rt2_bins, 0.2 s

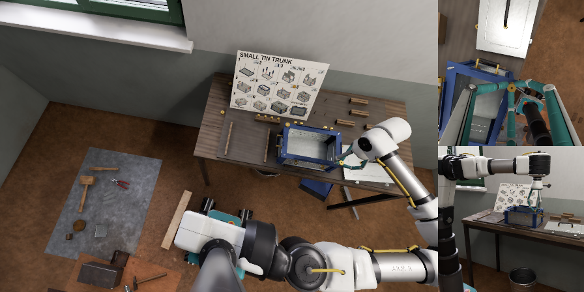R 455 -420 149, -3 0 -100, -99 12 3, 14, tips 0 -12 199, 13 8 199, -11 7 199. Base. Camera 41 5 1051, 34 11 -93, 29 -96 -1

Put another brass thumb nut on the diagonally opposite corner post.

0 128 128 127 127 128 171 255 128 128 128 128 128 128 128 128 128 128 128 128
